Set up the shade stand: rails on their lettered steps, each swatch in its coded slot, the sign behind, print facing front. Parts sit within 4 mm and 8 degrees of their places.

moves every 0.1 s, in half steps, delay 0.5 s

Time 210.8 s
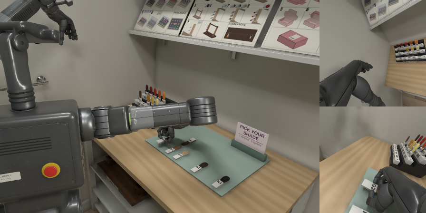C523 R507655499471594481439498579009t518530606i517565607m507544565r491541557l479540552e534577422 L393535525501600508479508403096t515512623i521394624m504394625r487393622l472396602e345535450

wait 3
R493484507501500496500
R488472521504500493500
R479466547511500483500
R470468571517498474500
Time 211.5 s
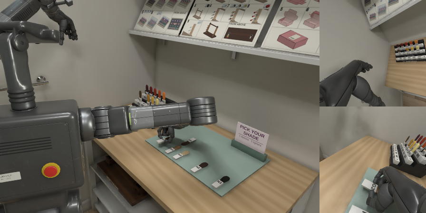C523 R507655499471594480439498579010t518530606i517565607m507545562r490543556l478542551e534577423 L393535525501600508479508403096t515512623i521394624m504394625r487393622l472396602e345535450

R459466594524498464500
R452466607531498457500
R449466610536498451500
R451468605537496450500
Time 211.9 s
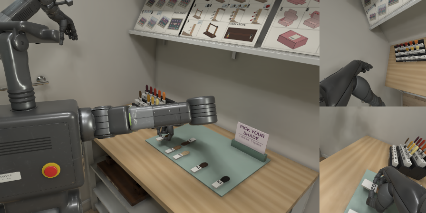C523 R506652502474595482438498579010t518530606i517565607m507545562r490543556l478542551e534576423 L394535525501600508479508403096t515512623i521394624m504394625r487393622l472396602e345535450

R452470604539496449500
R455472601539498446500
R456472600540498447500
R458472598540498447500
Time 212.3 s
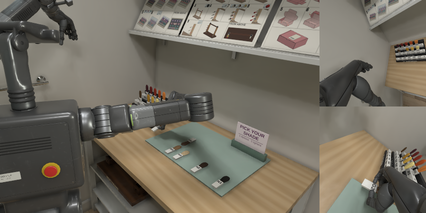C523 R499646522499600499437500578010t518530606i517565607m507545562r490543556l478542551e534576431 L393535525501600508479508403096t515512623i521394624m504394625r487393622l472396602e345535450

R458474598540498447500
R456474602540498447500
R455474607540498447500e436566589
R455474610539498449500
